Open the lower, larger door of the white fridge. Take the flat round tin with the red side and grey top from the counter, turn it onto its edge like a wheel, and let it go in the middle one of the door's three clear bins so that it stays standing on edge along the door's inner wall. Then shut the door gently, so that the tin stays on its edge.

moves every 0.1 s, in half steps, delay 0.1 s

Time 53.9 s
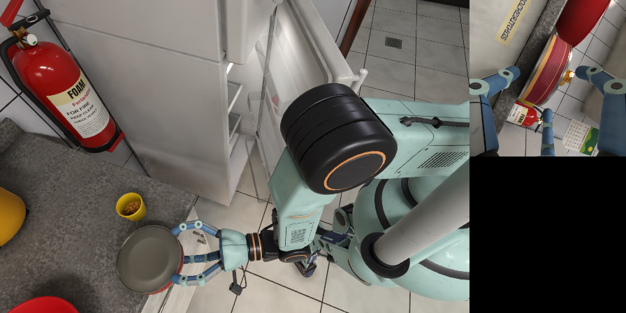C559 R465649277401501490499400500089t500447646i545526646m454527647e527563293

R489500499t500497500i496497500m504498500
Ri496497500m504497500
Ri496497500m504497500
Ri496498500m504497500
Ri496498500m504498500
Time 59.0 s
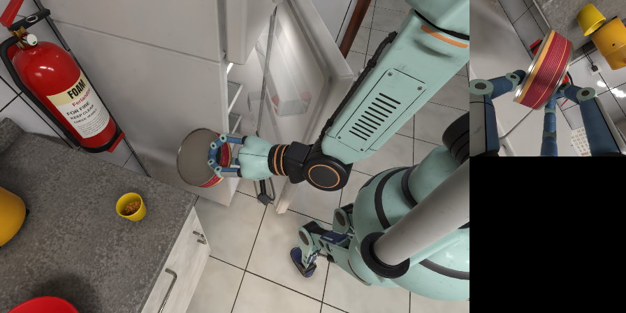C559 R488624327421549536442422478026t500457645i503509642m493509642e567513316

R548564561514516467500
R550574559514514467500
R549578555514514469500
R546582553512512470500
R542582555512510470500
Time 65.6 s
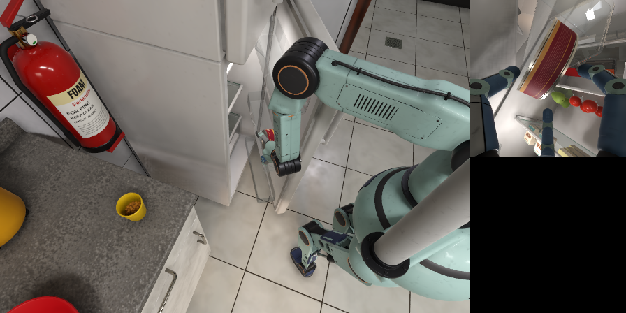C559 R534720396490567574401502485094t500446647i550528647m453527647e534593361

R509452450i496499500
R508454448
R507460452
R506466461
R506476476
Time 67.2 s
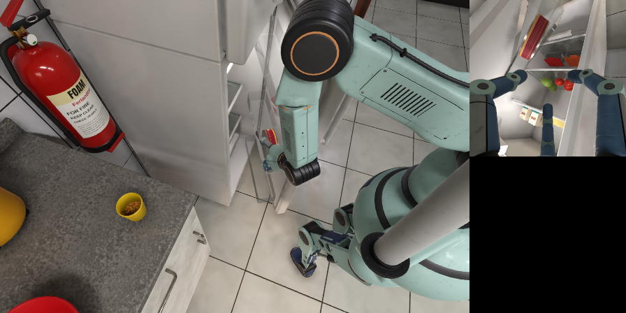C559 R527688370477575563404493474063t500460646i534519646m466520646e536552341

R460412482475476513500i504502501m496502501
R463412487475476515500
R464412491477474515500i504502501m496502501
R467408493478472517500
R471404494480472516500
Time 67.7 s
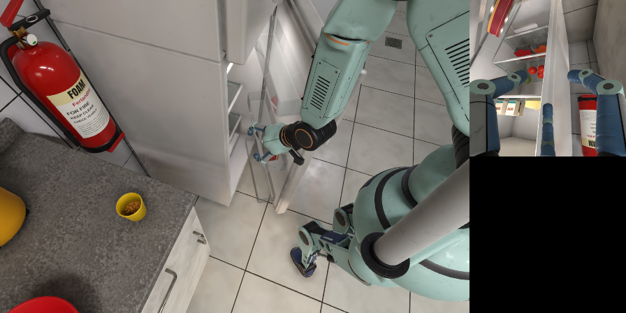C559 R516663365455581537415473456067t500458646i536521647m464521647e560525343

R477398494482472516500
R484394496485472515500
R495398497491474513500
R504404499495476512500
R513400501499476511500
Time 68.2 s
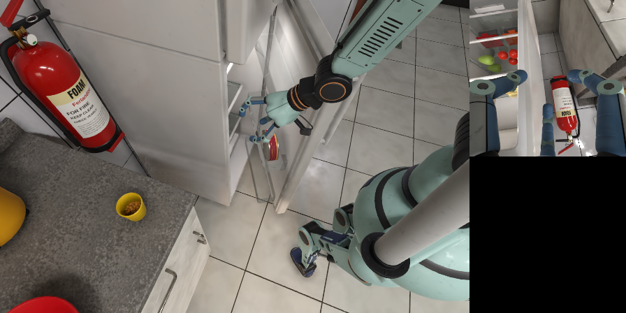C559 R512638362439578515431457442068t500458646i536521647m464521647e582511338

R525398501501476510500
R538404504502478508500
R552408508506478507500
R565418511507480504500
R575428514507480502500
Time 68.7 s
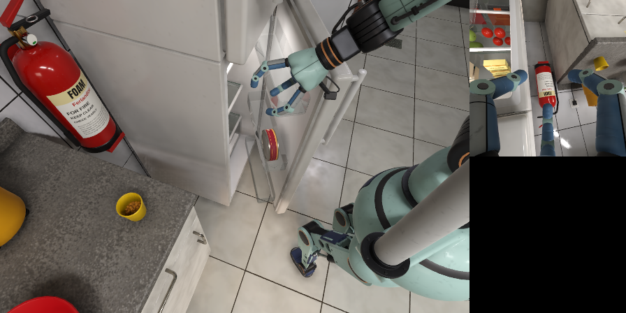C559 R522609364430572503450454427068t500458646i536521647m464521647e612501319

R583438516509482502500
R592448518509484502500
R596460517508484500500
R599470518510484499500
R601480519513486501500
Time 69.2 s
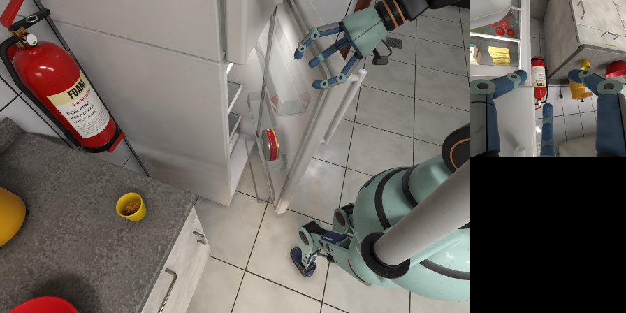C559 R547594368429571498462460416068t500458646i536521647m464521647e616501301

R605490518513486501500
R603502519513486503500
R603512519513488503500
R600524517513488503500
R598536516514486504500
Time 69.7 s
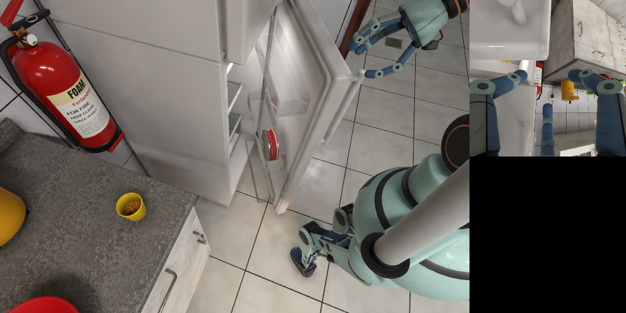C559 R573593372429570499472470409068t500458646i536521647m464521647e607501302

R590554516514486506500
R582570518517486508500
R565584517517486508500
R548594516515486508500
R529602515514488506500
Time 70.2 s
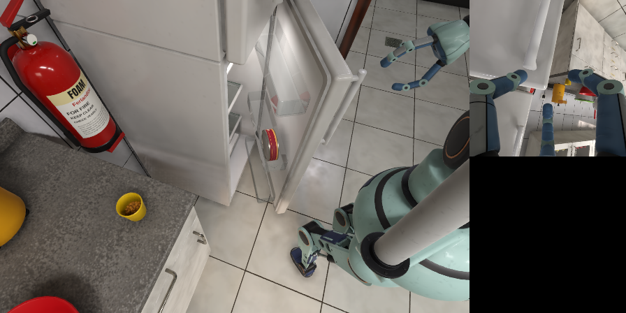C559 R597611377424565499487483402068t500458646i536521647m464521647e617504336

R517606516514488506500
R505606517512490507500
R497606519512490505500
R489602520512492505500
R487590520511494503500
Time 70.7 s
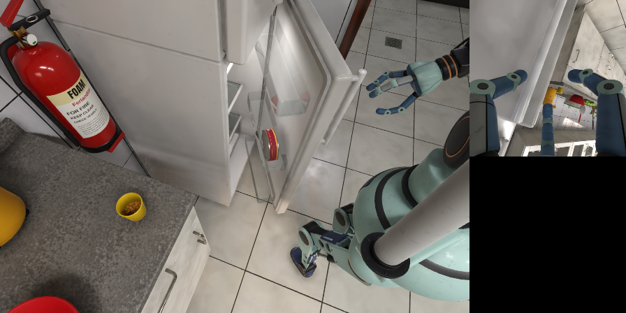C559 R600638381420560498498493400068t500458646i536521647m464521647e631518363

R488568516509496502500
R491548511506496500500
R495524505
R499508502
hold
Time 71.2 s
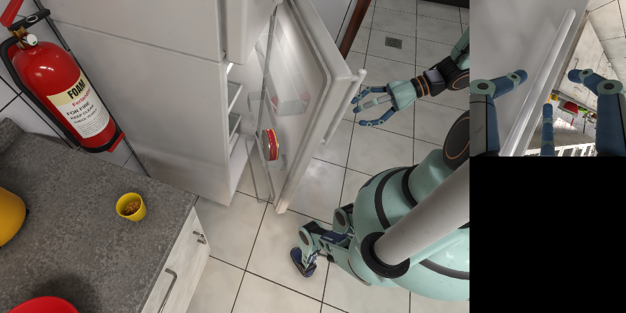C559 R597654385419558498503500400068t500458646i536521647m464521647e636533378

hold
R473502499t500503500i497498500m503498500
R446506499t500505500i495498500m504498500
R433510498i495498500m504498500
R435510498t500505500i495497500m505497500
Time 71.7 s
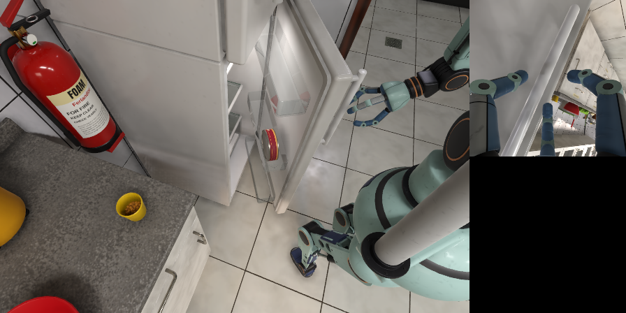C559 R589655385419558498502500400062t500461646i534519647m466519647e629533381

R448508498t500505500i495497500m505497500
R465504500t500505500i495497500m505497500
R477502500t500505500i495497500m505497500
R482500501t500505500i495497500m504497500
R477500500t500505500i495497500m504497500
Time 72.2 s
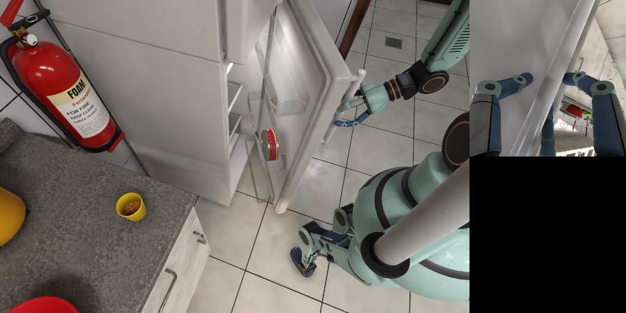C559 R579657385419558498502500400048t500468646i527516647m473516646e623534383

R471500500t500505500i495497500m504498500
R463502496t500505500i495497500m503498500
R459502493t500505500i495497500m503498501
R452500491t500505500i495497500m503498501
R445500489t500505500i495497500m503498501
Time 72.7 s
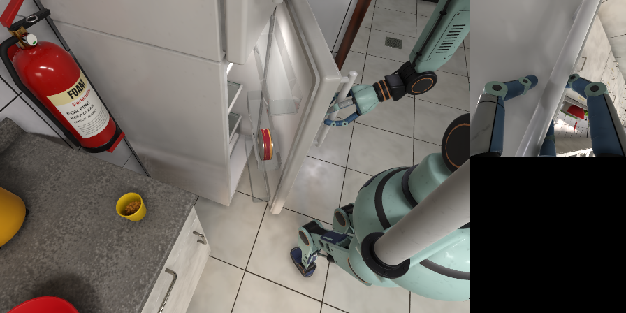C559 R569657384419558498502500400030t500476646i520511647m481511646e613534383

R440502488t500505500i495497499m503498500
R437502489t500505500i495497499m503498500
R433500492t500505500i495497500m503498500
R434500494t500505500m503498501
R436500495t500505500i496498500
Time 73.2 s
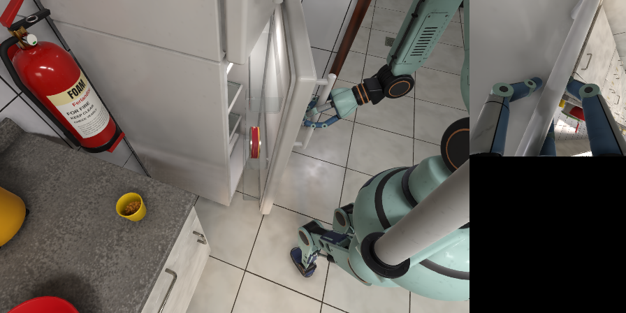C559 R552657381419558498502500400015t500484646i513507647m487507646e598534381

R439500496t500505500i495497500m503498501
R444500499t500505500m503498501
R448502500t500505500i496497500m503498501
R452502501t500505500i495497500m504498500
R455500502t500505500m504498500
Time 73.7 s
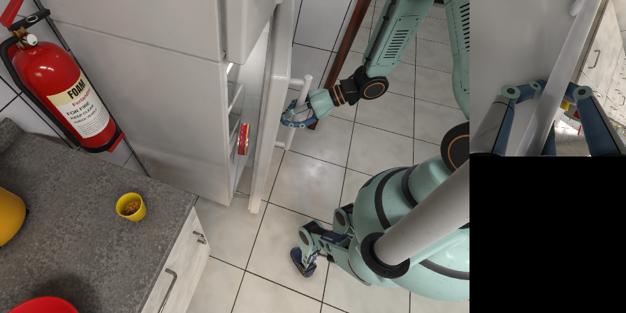C559 R537657380419558498502500400003t500490647i508505647m492505647e588534379

R457500504t500503498i495497497m504497497
R462500505t500514492i481489487m518489488
R466500503t500518489i477486482m523487483
R468500505i478487484m522488485
R472500504
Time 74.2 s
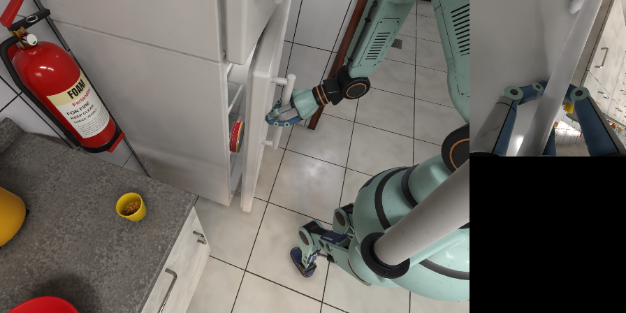C559 R526657381418558498502500400000t500494646i505503647m494503646e581535376

R476500505
R478502504
R481502505
R483500505
R485500504
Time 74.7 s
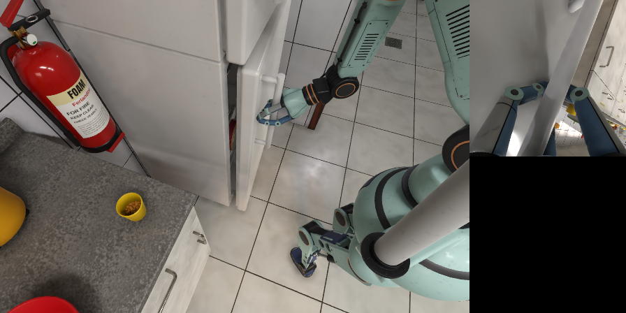C559 R519657382418558498502500400000t500494646i505504647m495504646e577536374

R487500506t500519488i474485479m525485480
R487500506t500522486i471483475m528483476
R485500504t500525482i468481470m531481471
R487500504t500528479i465479465m534480466
Rt500531476i463478460m537479461
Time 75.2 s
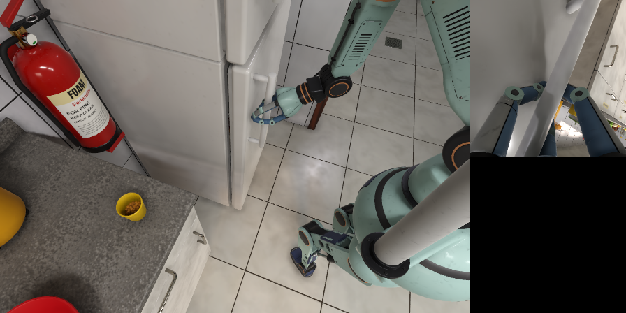C559 R515657384418558498502500400000t500494646i505504647m495503646e575536373

Rt500532474i462477457m538478458
Rt500532475
Rm538478459
Rt500531476i463477459m537479460
R500500500t500516487i475485476m525486477
R498500501t500486499i506502496m494503496
Rt500464501i531517500m469518500
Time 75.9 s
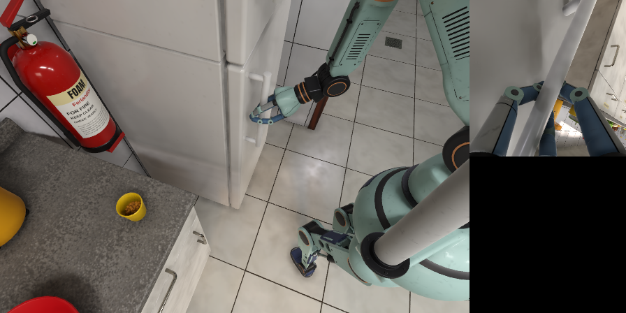C559 R514657384418558498502500400000t500494645i505504646m495503646e575536373

Rt500464502i537521501m467520502
R504500501t500472502i534519502
R510498499i515509500
R523498500i504502500
R537498500i499499500
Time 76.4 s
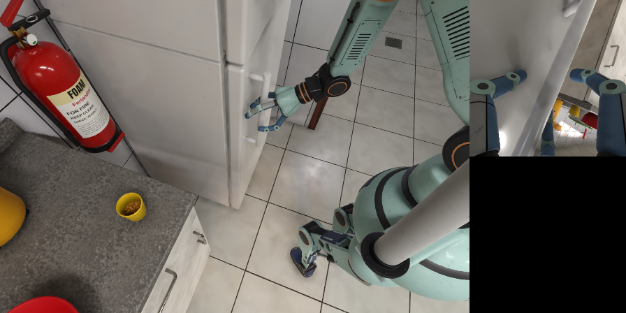C559 R515657384418558498502500400073t500456647i540523646m463521647e575536373

R556496501
R571496503
R571496503
R560496500
R541498499
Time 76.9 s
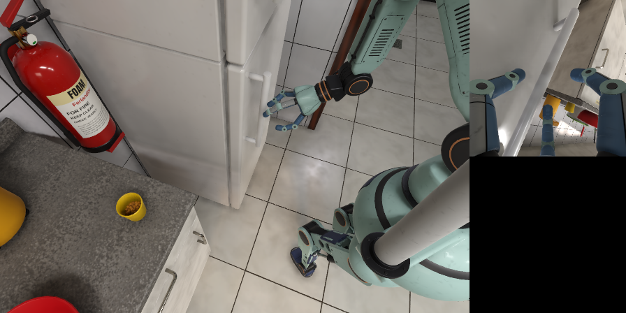C559 R531656384418558498502500400074t500455647i540523646m461522647e585534377

R523500500
R509500502
hold
hold
hold
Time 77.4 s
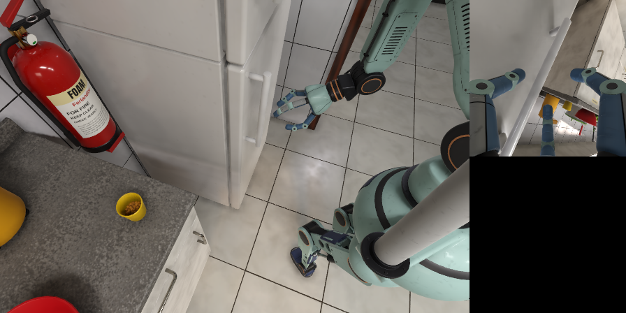C559 R537656384418558498502500400074t500455647i540523646m461522647e590534378

hold
hold
hold
hold
hold
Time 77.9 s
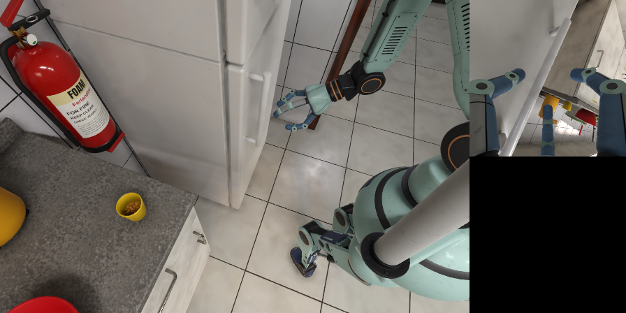C559 R537656384418558498502500400074t500455647i540523646m461522647e589534378

hold
hold
hold
hold
hold
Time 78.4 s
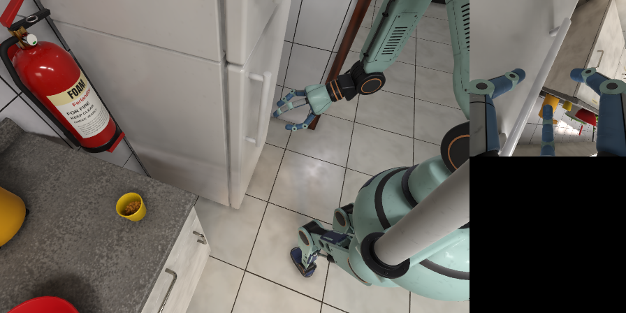C559 R537656384418558498502500400074t500455647i540523646m461522647e589534378

done
